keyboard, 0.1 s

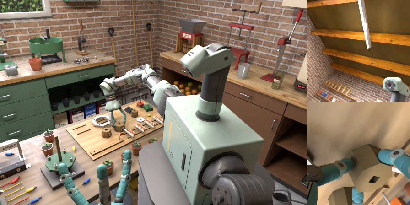R -186 771 1131, 25 93 -28, 62 -38 -69, 48, tips 0 -17 148, 35 18 149, -34 18 148. L -98 338 339, -20 -82 53, 29 -57 -77, 142, tips 0 82 147, 71 -41 147, -71 -41 147. Base. Camera 813, 2 48 88, 100 -5 0

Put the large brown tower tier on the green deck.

R> a2 r11 s4 x15 thumb 0 0 -1
